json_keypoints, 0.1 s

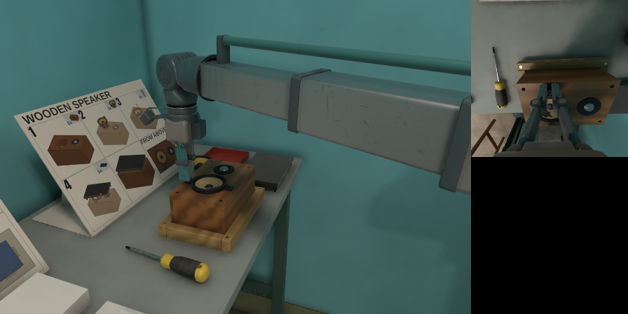R 805 -329 122, 0 0 -100, 1 -100 0, 7. Base. Camera 438 286 466, 34 -85 -40, -93 -37 -1
{"arm": {"points": [804.7, -329.2, 241.9, 804.8, -315.3, 121.9, 804.9, -342.7, 121.8]}, "base": [0.0, 0.0, 0.000]}

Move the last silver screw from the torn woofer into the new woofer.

{"arm": {"points": [804.6, -329.2, 244.8, 804.8, -316.5, 124.9, 804.9, -341.4, 124.8]}, "base": [0.1, 0.2, 0.000]}
